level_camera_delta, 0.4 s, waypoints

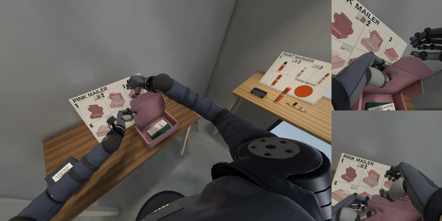R -173 353 451, -53 84 12, -45 -40 80, 38, tips 17 24 124, 21 77 125, 4 77 126, -12 77 122, -27 79 110. L -170 464 423, 66 23 71, 73 -3 -68, 1, tips 18 -38 123, 20 -54 124, 5 -54 124, -12 -59 120, -27 -60 109. Base. Camera 649, 0 74 68, 100 0 0

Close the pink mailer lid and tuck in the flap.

R508508492500500499514t495486501i500500500m500501500r500501500l500500500 L499511503498499500499t500475489i500514495m499508497r500500500l499501500 B500500500
